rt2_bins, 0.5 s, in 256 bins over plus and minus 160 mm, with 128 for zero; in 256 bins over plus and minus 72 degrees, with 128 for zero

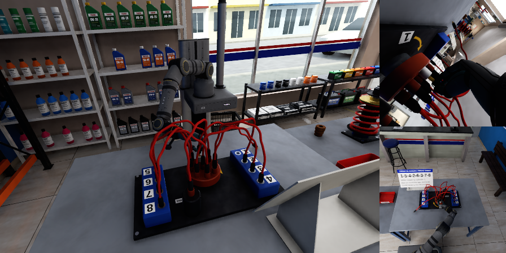R 610 -194 122, 99 9 -8, -9 100 -2, 10, tips 13 26 104, 18 49 105, 3 49 105. Base. Camera 1155 -344 531, -86 19 -48, 24 97 -5

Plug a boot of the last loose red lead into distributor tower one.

0 128 128 127 128 128 128 255 128 128 128 128 128 128 128 128 128 128 128 128
